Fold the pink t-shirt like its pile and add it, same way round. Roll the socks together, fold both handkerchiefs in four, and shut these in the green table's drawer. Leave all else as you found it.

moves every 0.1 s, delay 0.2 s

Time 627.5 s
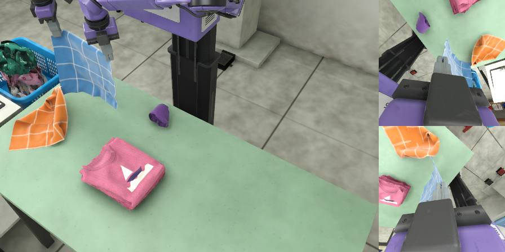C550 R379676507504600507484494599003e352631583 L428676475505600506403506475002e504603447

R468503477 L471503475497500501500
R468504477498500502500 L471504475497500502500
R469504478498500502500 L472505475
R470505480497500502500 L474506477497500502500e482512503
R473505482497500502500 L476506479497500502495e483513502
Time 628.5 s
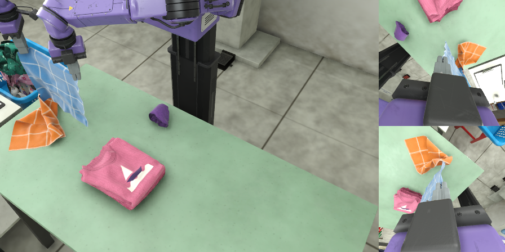C550 R355681490501600501485499599003e351634574 L406680457501600500403501474001e489612449

R502516506496500500500 L505517504501500503500
R505520509495500500500e500513518 L507521507501500503500e508509491
R506523511495500500500 L508523509502500503500
R507525513495500500500 L509525511502500503500
R507525514495500499500 L510525512502500503500
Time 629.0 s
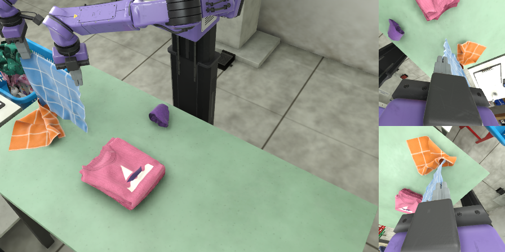C550 R357688493500600494485506599003e351638579 L408688460496600502403497474001e491615446

R509526517495500499500 L512526515502500503500
R511527520494500499500 L513527518502500503500e509510492
R514529523494500499500 L515529521502500503500e509511492
R515530526494500499500 L517530523502500503500e509511492
R516530527494499499500 L519531525502500503500e507508494
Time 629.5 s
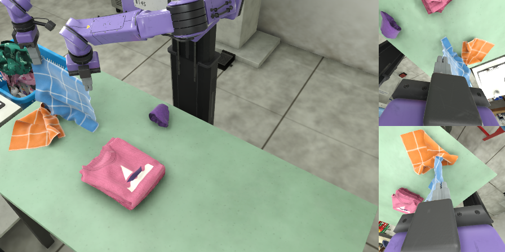C550 R361700500502599486485515598003e353642591 L412700467491599506404493474001e495619443

R517530528494499500500 L519531526502500503500e505508495
R517530528494500500500 L519531526502500503500e503509496
R517530527493500499500 L519530525502500503500e503509496
R516529526493500499500 L518529525502500503500e501510497
R516529526493500499500 L518529524502500503500e499510498
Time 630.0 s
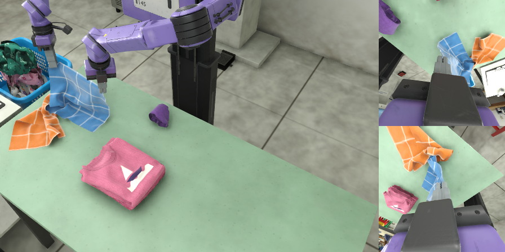C550 R369714511503597476485524596003e358643606 L420714478486599509404489474001e497623441

R515528526493500499500 L518529524502500503500e498512498
R515528526492500499500 L518529524502500503500e498512498
R515528526492500499500 L518529525502500503500e496514499
R515527525492500499500 L517527524502500503500e495515500
R513522521493500499500 L515523520501500502500e494513501
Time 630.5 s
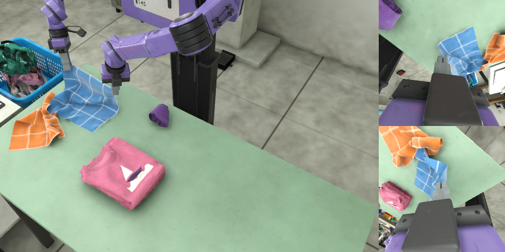C550 R376727522505593465486536592003e366641618 L427727489480597513405484473001e496629440

R510517517494500499500 L512518515e496511500
R509514514495500499500 L510515515501501501500e509535493
R508514514495500499500 L509514515e532576488
R509515515495500500500 L511516514e548605494
R510516516495500500500 L513518511499499500500e548602507
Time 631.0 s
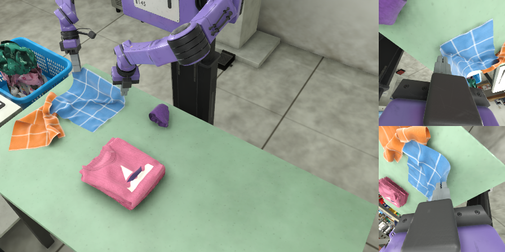C550 R381736530507589456487545589003e371640624 L432735498478596515405482474001e498643438

R512518519494500499500 L515520513e540585519
R512520521493500499500 L515521517e531567524
R512520522493500499500 L514520519499499500500e525552524
R512518521493500499500 L513519518e520540522
R511515517494500499500 L512516515e515529519
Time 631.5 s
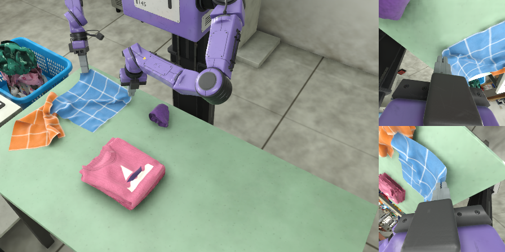C550 R386744538508585447487553584003e374639627 L437743505478596515405482474001e515680444

R509512514495500499500e514507512 L511513512e512521515
R506508509 L507508507e507512509
hold
hold
hold
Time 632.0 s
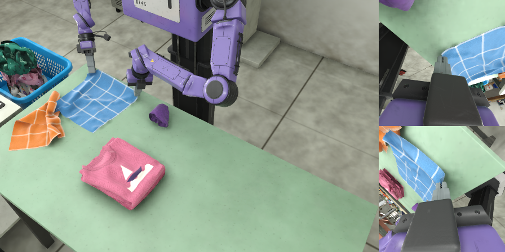C550 R390749543509581442488559580003e379642631 L441748510477596515405482473001e519689450

hold
hold
R499500501 L502502500
R500502502 L502504501499501500500
R500504503 L502506502499502500500
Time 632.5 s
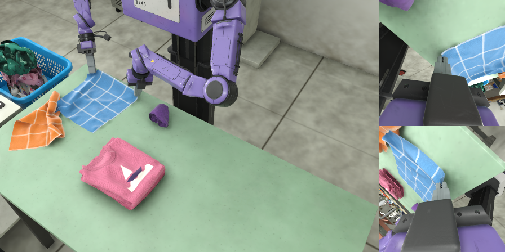C550 R390749543509581442488559580003e379642631 L441749510477596515405482473001e519689450

R500504503e507505505 L502507502499502500500
R500504504e507504505 L502508502499502500500
R500504504 L503507502499502501500
R501504504 L503506502499502501500
R500503503 L503505502499502500510
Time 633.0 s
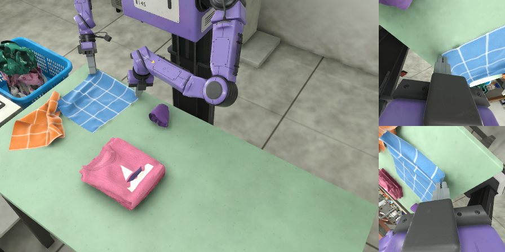C550 R390751544509581442488559580003e381644632 L441751512477596515405481476001e519689451

R500502503 L503504502500501500505
R500501503500500500506 L502503502500501500500
R501500502
R501499502500500500503 L501500501500500500508
R500499501
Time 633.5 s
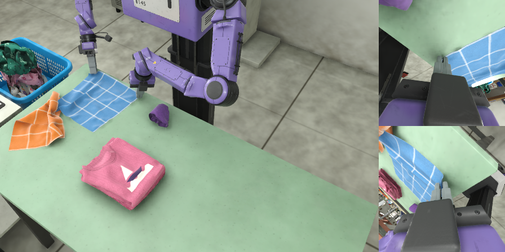C550 R390752546509581442488559580007e381644633 L442753512477596515404480478002e520690452

R500500501500500500504 L501499500500500500503
R499500502 L501499500
L502499500500500500504
R499499503
R499499504500500500504 L502499500500500500504
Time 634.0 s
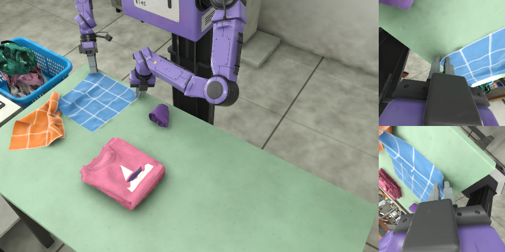C550 R390752547509581442488559580014e381643633 L443753512477596515404480478017e520690452

R499498506501500501500 L503498499
R499498508502500501500 L504496499500501500504
R499497510503500501500 L504493499500502500500
R499496511504500500500 L504491499499502500504
R498495511506500501500 L504489499499503500500e503498497
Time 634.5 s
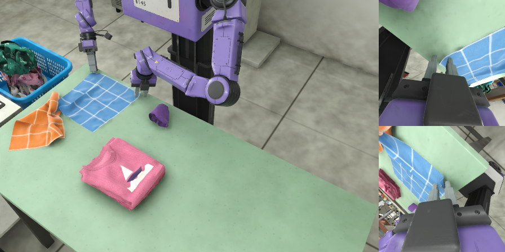C550 R390751550508582444487557581018e382640633 L444751512477596515404480479025e521689451

R498495509506500501505 L503489498499503500500
R498495505507500501500 L502489498499504500500
R497494502507499501500 L500490497499504500500
L499493498499503500500
R499498500503499501500 L499497499499502500503
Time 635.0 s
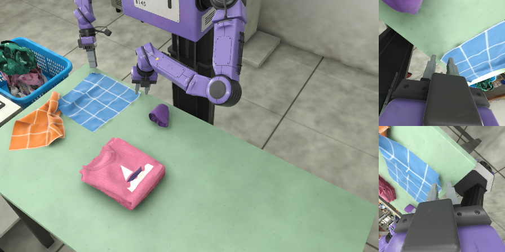C550 R389749553507587452486549586023e382636633 L445747511477596515403480484029e522687449

hold
R500500500 L501500500500500500500
hold
L500500500
hold
